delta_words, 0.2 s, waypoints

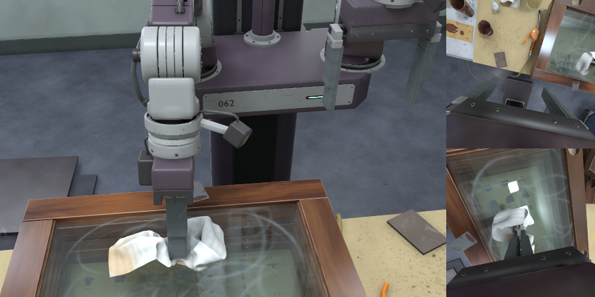R -65 512 447, -2 97 -23, 4 -23 -97, 5. L 206 368 594, 0 100 0, -99 0 -12, 110. Camera 638, 0 61 79, 100 1 0

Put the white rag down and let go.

R right 26 up 10 away 2 tipaway 2 tipright 1 close 5 L near 1 tipaway 0
